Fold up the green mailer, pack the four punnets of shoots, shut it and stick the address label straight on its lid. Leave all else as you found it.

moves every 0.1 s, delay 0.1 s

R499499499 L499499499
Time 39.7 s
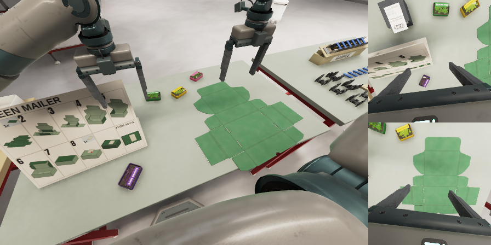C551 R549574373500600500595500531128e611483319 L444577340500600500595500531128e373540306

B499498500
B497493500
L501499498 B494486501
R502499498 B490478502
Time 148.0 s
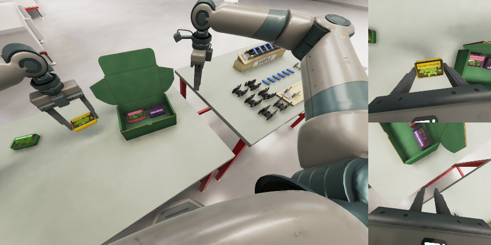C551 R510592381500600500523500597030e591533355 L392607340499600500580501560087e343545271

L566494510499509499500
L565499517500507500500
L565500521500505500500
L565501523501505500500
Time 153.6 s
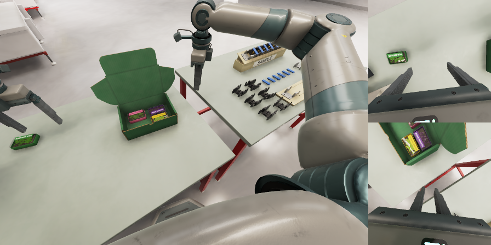C551 R511592381500600500523500597030e591532355 L349605333500600500595500532116e334544250

L435502494500503501503
L436503494
L439506494501502501503e499501501
L453518495e501505502
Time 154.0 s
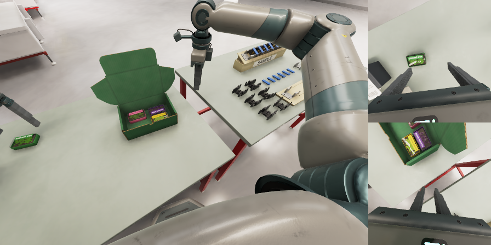C551 R511592381500600500523500597030e591532355 L326606331500600499596500529122e333545247

L468530497e501508506
L484527498500501501500e502511504
Le501505506
L500502500
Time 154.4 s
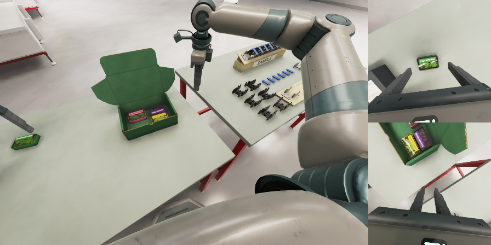C551 R511593381500600500523500597030e592533355 L314616330501600500596500528122e334548247

hold
hold
L499514499493498498500
L496529498487496496500
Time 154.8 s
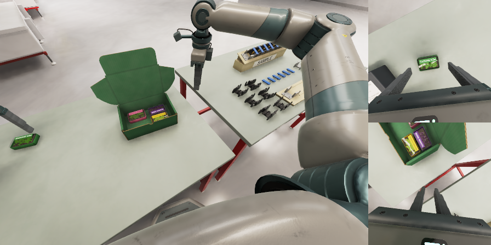C551 R511591381500600500523500597030e591532355 L314615330500600500596500528122e333547247

L497540498488496497500
L498538498493497499484
L500526498
L500512497
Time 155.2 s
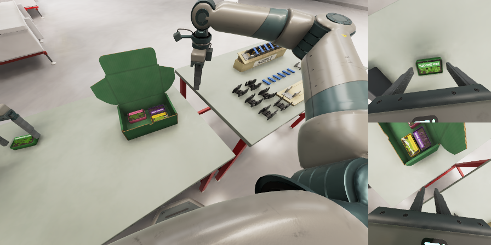C551 R511592381500600499523500597030e591532355 L313629329504599487595500532106e337552257

L501503499
hold
hold
L501499500500501500478
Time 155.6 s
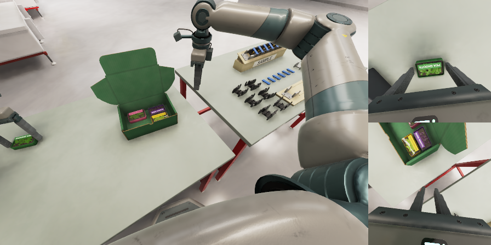C551 R511592381500600500523500597030e591532355 L313631330504599487595501532106e337554258

L501498499
hold
hold
L502495499
L503477499500499500496
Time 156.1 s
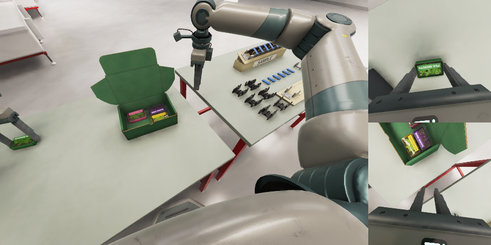C551 R511592381500600500523500597030e591532355 L313631330504599487595501531087e337554258

L508458500
L523453501
L540463503e498484498
L556477504
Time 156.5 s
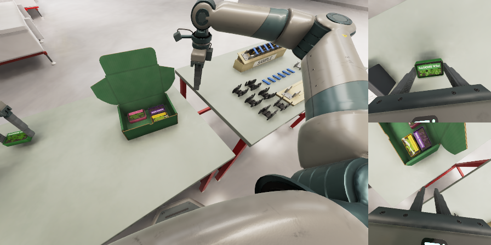C551 R511592381500600500523500597030e591532355 L315620330504599487595501532087e337550256

L564485505500499499500
L568488506500498499500
L569488506
L570489506
